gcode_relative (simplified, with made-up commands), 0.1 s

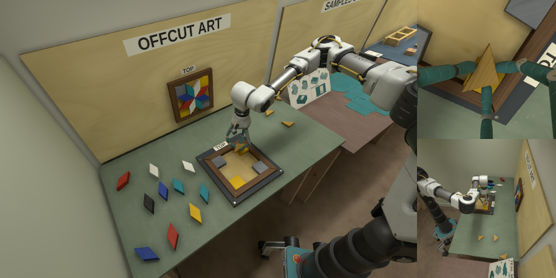R 470 -347 81, 0 -1 -100, 70 -71 0, 29, tips 0 -22 199, 17 10 200, -18 11 199. Base. Camera 452 277 788, 17 -66 -73, -98 -20 -5

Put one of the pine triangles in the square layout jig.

G91 G1 X-10.0 Y20.9 Z-3.8 A0.2 B-0.1 C0.2 S13.9
